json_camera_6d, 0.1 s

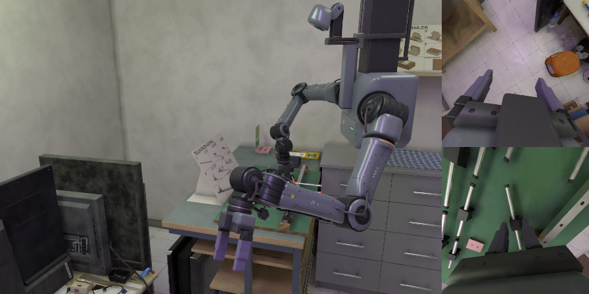R 322 196 1846, 3 96 28, 93 -13 34, 31. L 20 286 896, -22 97 -14, -46 2 89, 94. Base. Camera 769, -2 -96 -28
{"right": {"position": [0.322, 0.196, 1.846], "rotation": [-0.362, -0.255, 0.897, 0.932, -0.125, 0.340], "gripper": 0.031}, "left": {"position": [0.020, 0.286, 0.896], "rotation": [-0.862, -0.260, -0.436, -0.457, 0.025, 0.889], "gripper": 0.094}, "base": [0.000, 0.000, 0.000]}

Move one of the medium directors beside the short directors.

{"right": {"position": [0.322, 0.209, 1.850], "rotation": [-0.366, -0.254, 0.895, 0.930, -0.121, 0.346], "gripper": 0.031}, "left": {"position": [0.020, 0.286, 0.896], "rotation": [-0.862, -0.260, -0.436, -0.457, 0.025, 0.889], "gripper": 0.094}, "base": [0.000, 0.000, 0.000]}
